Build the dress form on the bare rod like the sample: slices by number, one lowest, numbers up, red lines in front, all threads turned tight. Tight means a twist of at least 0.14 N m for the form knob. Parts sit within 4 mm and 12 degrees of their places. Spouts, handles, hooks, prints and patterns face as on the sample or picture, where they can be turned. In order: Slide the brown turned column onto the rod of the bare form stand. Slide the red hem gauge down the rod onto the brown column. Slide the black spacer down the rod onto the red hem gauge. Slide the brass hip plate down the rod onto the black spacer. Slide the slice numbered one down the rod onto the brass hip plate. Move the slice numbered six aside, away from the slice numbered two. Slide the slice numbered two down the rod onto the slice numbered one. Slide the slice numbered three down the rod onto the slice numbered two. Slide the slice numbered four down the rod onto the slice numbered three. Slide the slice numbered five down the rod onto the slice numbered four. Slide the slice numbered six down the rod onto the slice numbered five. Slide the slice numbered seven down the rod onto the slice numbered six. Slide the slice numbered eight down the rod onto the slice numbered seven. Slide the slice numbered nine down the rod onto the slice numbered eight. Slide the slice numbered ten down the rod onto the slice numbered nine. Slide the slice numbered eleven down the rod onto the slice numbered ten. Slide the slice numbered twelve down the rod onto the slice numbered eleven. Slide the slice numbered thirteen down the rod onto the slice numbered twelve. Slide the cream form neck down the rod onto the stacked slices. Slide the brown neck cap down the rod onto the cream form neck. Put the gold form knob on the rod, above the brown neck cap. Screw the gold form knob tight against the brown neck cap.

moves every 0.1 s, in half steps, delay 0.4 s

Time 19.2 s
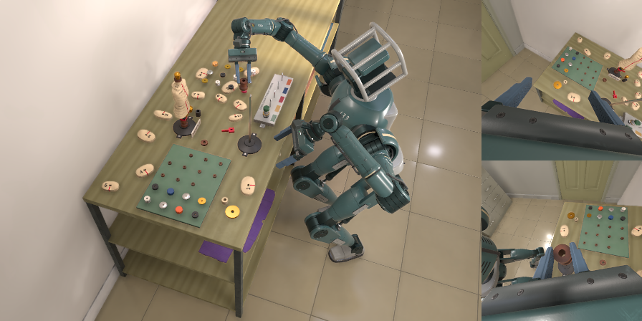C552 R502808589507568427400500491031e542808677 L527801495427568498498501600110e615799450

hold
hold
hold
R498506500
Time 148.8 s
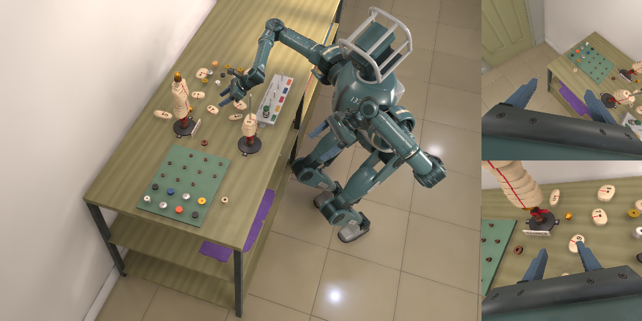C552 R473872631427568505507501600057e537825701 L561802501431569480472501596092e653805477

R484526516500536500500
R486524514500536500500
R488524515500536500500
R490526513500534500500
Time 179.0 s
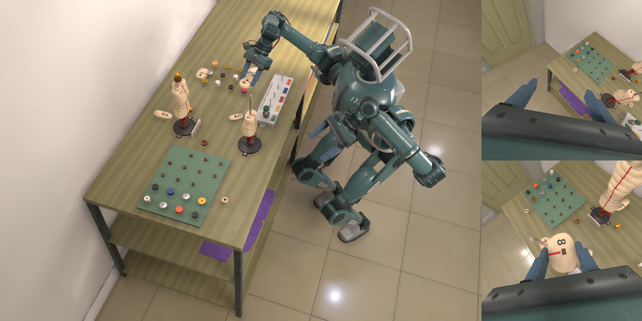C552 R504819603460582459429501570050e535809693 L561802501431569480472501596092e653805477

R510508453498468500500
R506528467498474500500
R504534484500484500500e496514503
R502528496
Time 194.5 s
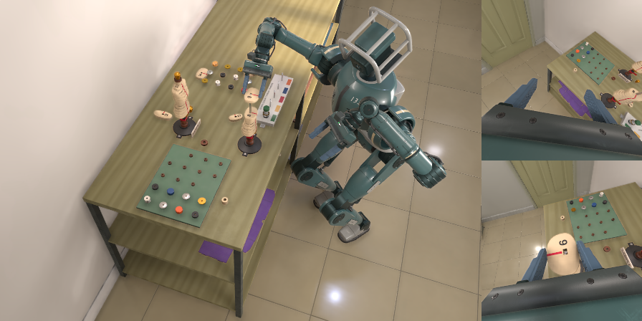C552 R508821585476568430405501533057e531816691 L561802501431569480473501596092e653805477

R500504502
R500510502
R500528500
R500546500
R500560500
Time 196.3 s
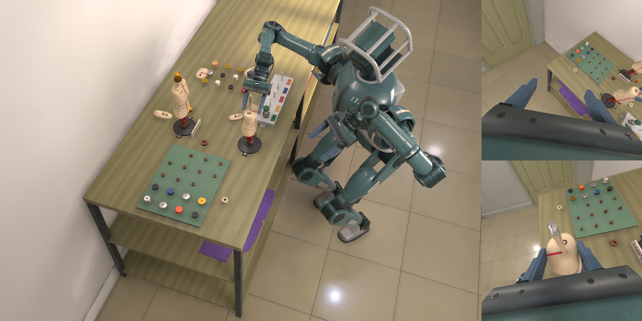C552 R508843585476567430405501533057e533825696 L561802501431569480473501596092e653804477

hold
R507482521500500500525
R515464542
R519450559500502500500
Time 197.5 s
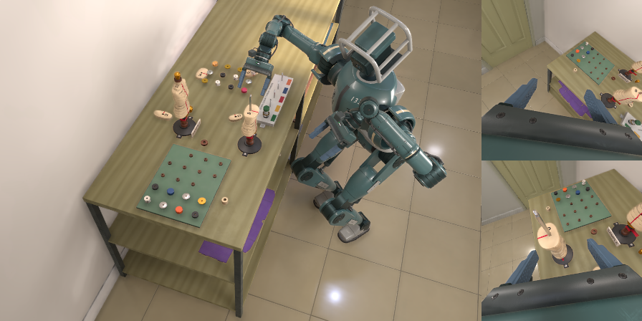C552 R506833606465567435412500548095e543825708 L561802501431569480473501596092e653804477

R424532557502538500500
R424534557500538500500
R426536559500536500500
R427538563500536500500
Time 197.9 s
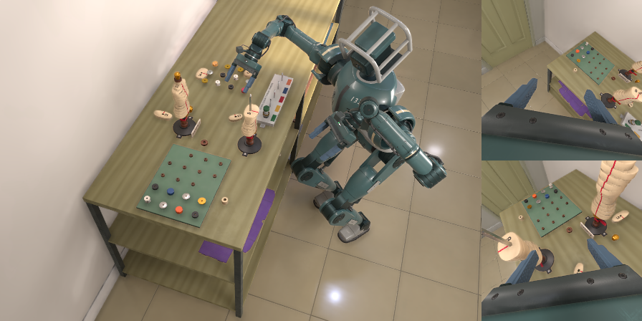C552 R489839619449567447428501570095e547828712 L561802501431569480473501596092e653804477

R431540566500538500500
R435542570500538500500e502500498
R438542573500536502500
R441542581500538502500
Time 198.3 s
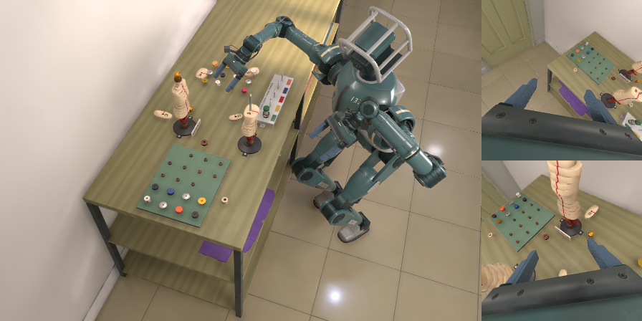C552 R473846631437568463449501586095e547829712 L561802501431569480473501596092e653804477

R447546586502538500500
R454546591502536500500
R464546596500534500500
R473546599500532500500
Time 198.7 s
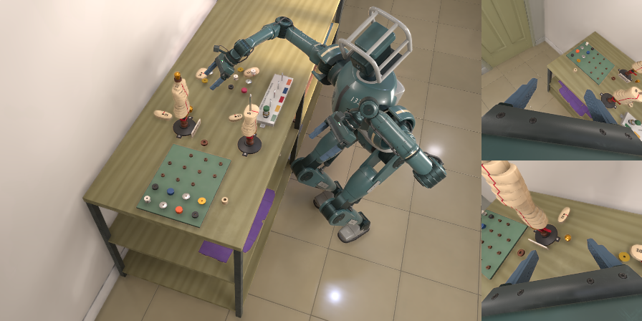C552 R459855646429568481475501597095e547830712 L561802501431569480473501596092e653805477

R479544600500532500500
R487544601500530500500
R495542604500528500500
R501542601502526500500
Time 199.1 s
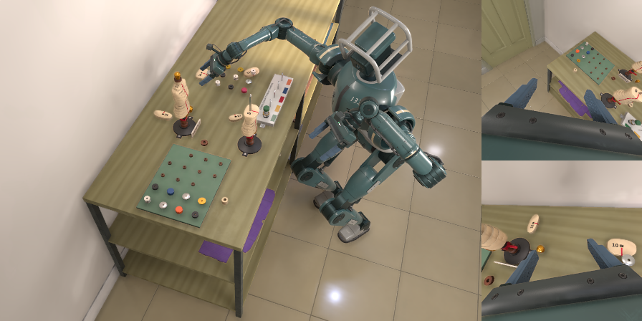C552 R450865666427568500501501600095e548832713 L561802501431569480473501596092e653805477

R504540593500522500500
R506536579500518500500
R508534567500516500500
R504534545500510500500
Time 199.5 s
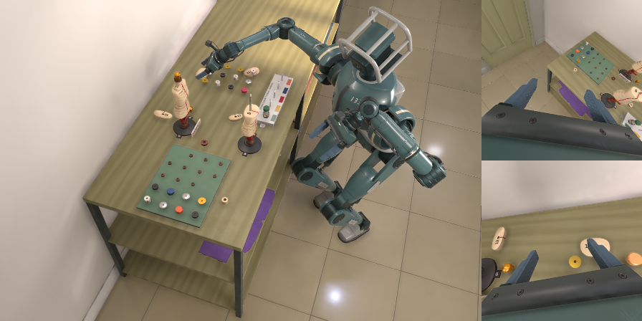C552 R447875688429568516522501597095e551834716 L561802501431569480473501596092e653805477

R500530528500506500500
R498518512
R499506504502502500500
R500500500
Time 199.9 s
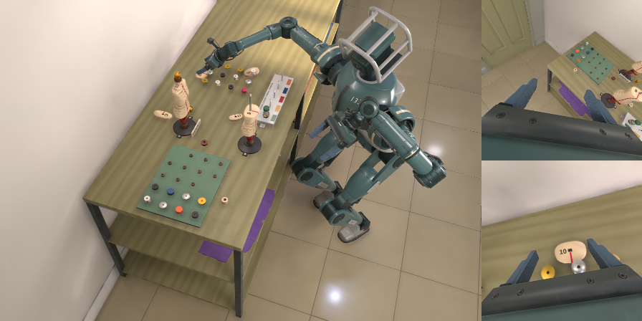C552 R448882704431568525535501594095e555834718 L561802501431569480473501596092e653805477

R500500498500500500500
R498502500
R492516503
R487534504
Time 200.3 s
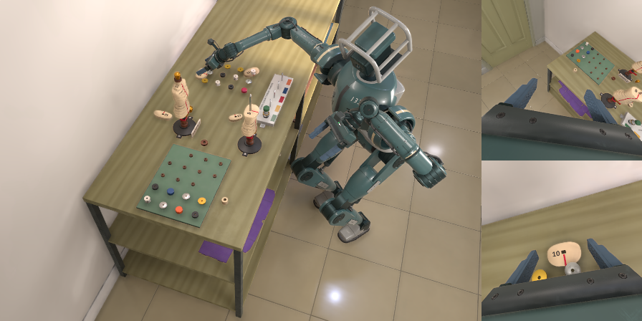C552 R448886706432568527537500593095e555835718 L561802501431569480473501596092e653805477

R488540502
R490534503
R494526501
R498520500
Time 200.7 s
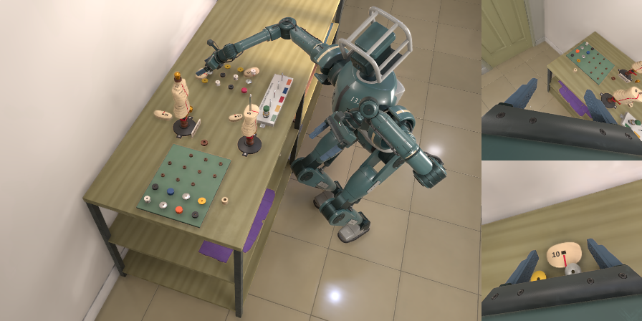C552 R447888707432568526537501593095e554835717 L561802501431569480473501596092e653805477

hold
hold
hold
R500500500500500500460
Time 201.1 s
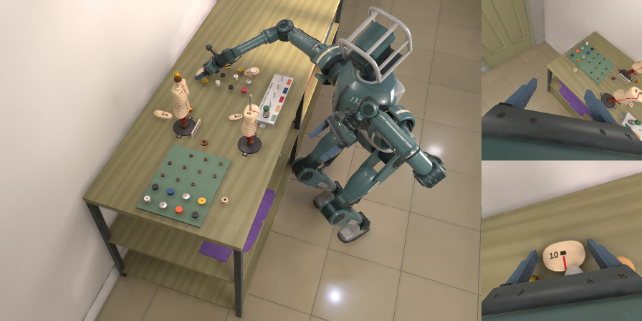C552 R445895707432568526536500593095e551836715 L561802501431569480473501596092e653805477

R500500500500500500460
R500500500500500500460
R500500500500500500460
R500500500500500500490
R500500500500500500490
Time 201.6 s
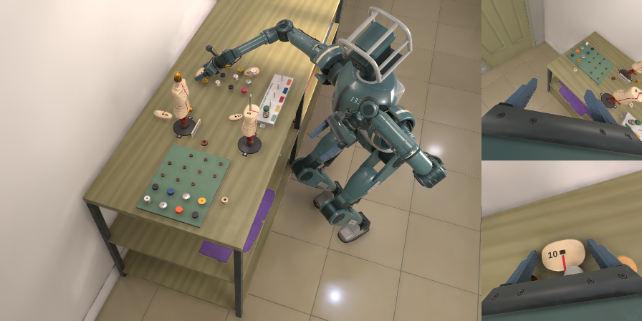C552 R445896707432568526536501593092e551837715 L561802501431569480473501596092e653805477

R500500500500500500490
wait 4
R494500497
R490500497
R492498497
R496494499
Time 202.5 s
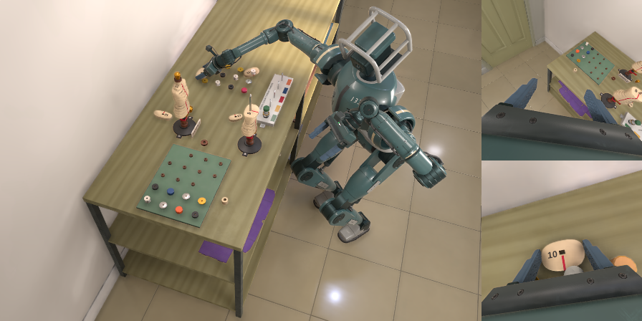C552 R445896707432568526536500593079e551837715 L561802501431569480473501596092e653805477

R500488500
R500478500
R500456500
R501438496
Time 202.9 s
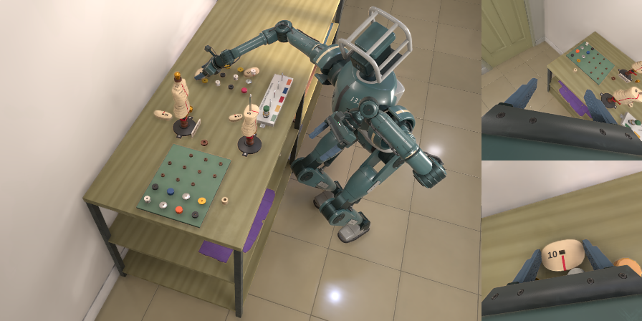C552 R443896707432568526536500593079e550837714 L561802501431569480473501596092e653805477

R504428470
R505428442e495484495 Le502500500
R509434416
R510440405
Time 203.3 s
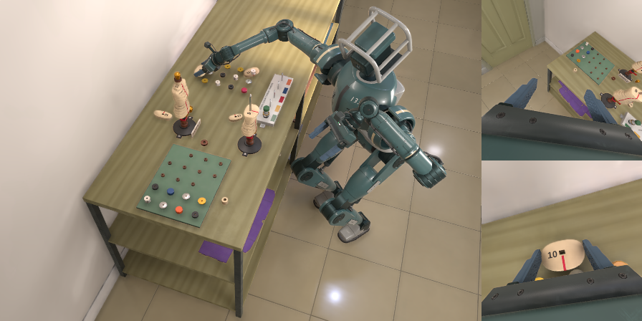C552 R443889707432568526537500593079e551836715 L561802501431569480473501596092e653805477

R515448399500498500500
R515450399500494500500
R519448400500494500500
R521448400500494500500
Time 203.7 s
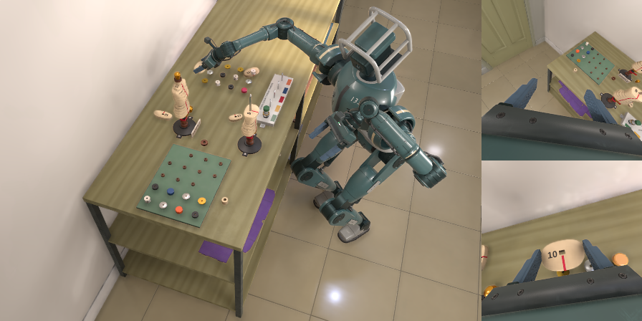C552 R445874693431568527537501593079e550833715 L561802501431569480472501596092e653804478

R525448400500494500500
R527448401500492500500
R528448403500492500500e468478464
R530446403498492500500e467470458
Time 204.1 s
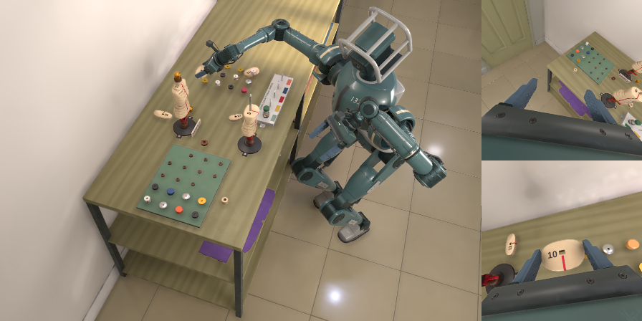C552 R449863672431568524533501594079e544832710 L561802501431569480472501596092e653804478

R528450403500492500500
R524454404500492500500
R519458414500494500500
R517464430500496498500
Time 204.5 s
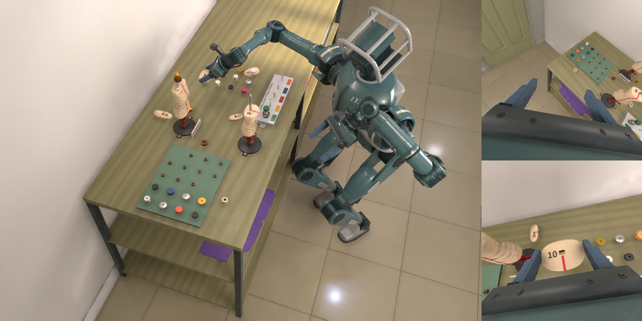C552 R456851651429568520528501596079e537828702 L561802501431569480473501596092e653804478

R509480459
R502492486
hold
hold
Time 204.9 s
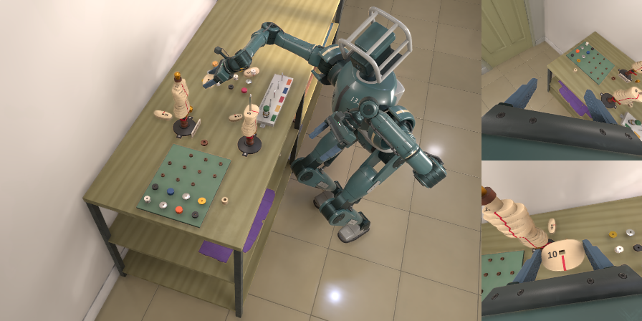C552 R461842631428568517523501597079e530823691 L561802501431569480472501596092e653804478

hold
hold
hold
R502502500
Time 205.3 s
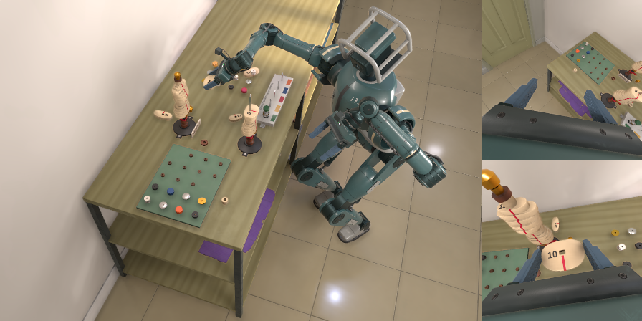C552 R462840628429568516523501597079e528821687 L561802501431569480473501596092e653804478

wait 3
B498502497
B490508487
B479517473
R502496500500498502500 B468525460
B462530451
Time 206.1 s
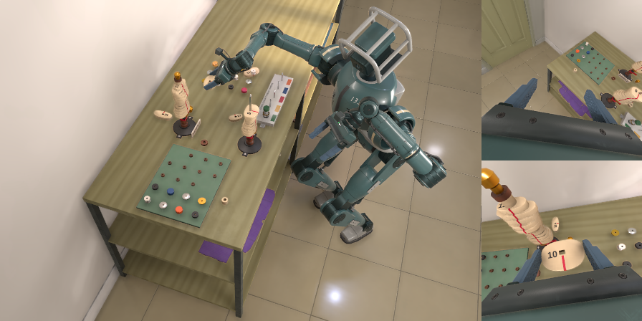C552 R462840628429568516523501597079e528821687 L561802501431569480473501596092e653804478

B459533447
B460533447
B464529453
B472523462
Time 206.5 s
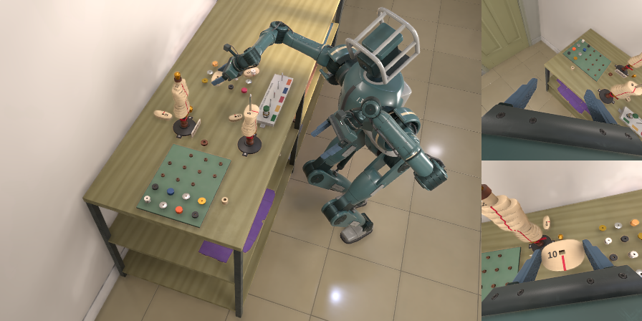C552 R473840638430568521529501596079e544821692 L563802504429569485479501598092e653804474

B482515476
R498502500 B492506490
hold
hold
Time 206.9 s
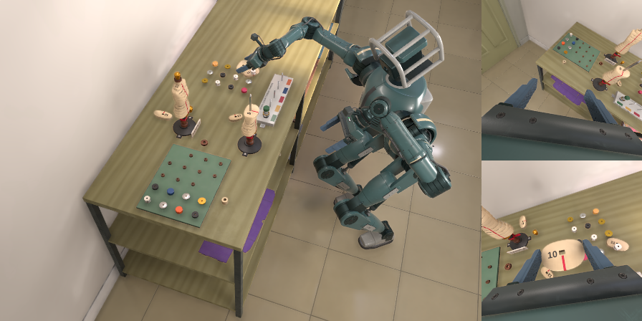C552 R501840656433568531543501590079e579822699 L570802510428569496495501600092e654804467

hold
hold
hold
hold
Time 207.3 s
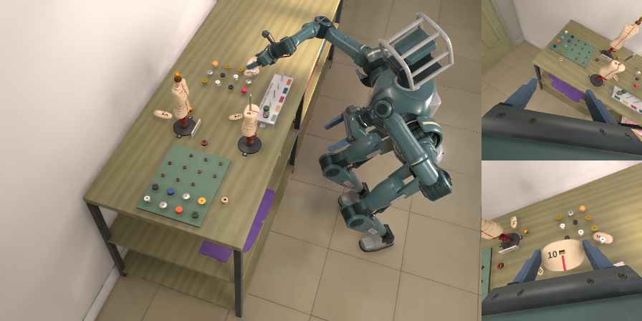C552 R510840661435568534547501588079e590821700 L572802511428569499499501600092e654804465

R498486467500498500500
R496472435
R493462412500496500500
R492458406
R490454406500496500500
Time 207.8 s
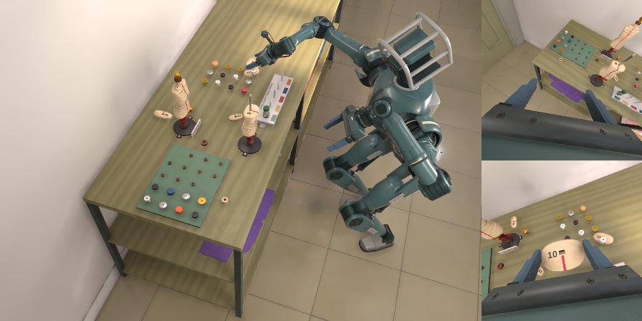C552 R509840661435568534547501588079e589821700 L571802512428569499499501600092e654804465

R490452404500494500500
R490454404500494500500
R492454404500496502500
R494456402500494502500
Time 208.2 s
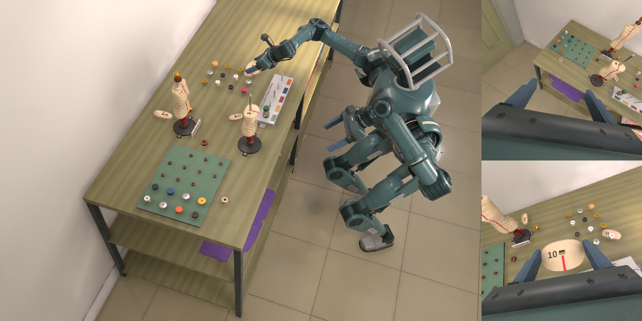C552 R508833644434568533545501589079e581817689 L571802512428569499499501600092e654804465

R496460401500494500500
R496462401500492500500
R496466401500492502500
R497472409500492502500
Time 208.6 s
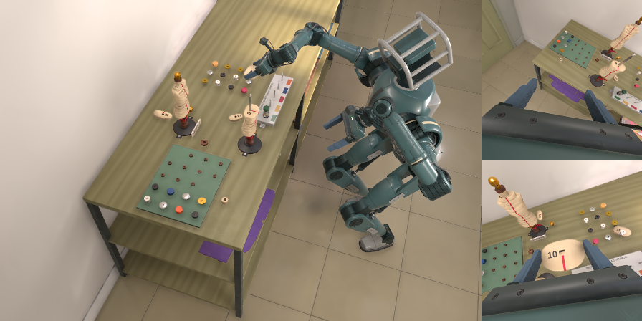C552 R507823623433568530542501591079e575810671 L571802512428569499499501600092e654804465

R498484417500492500500
R498502437500494500500
R499518458500494502500
R498526482
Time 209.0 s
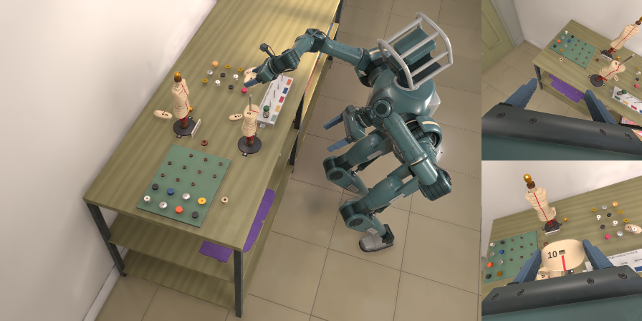C552 R506815602432568527537501593079e574804651 L571802512428569499499501600092e654804465

R499524496
R500516500
hold
hold
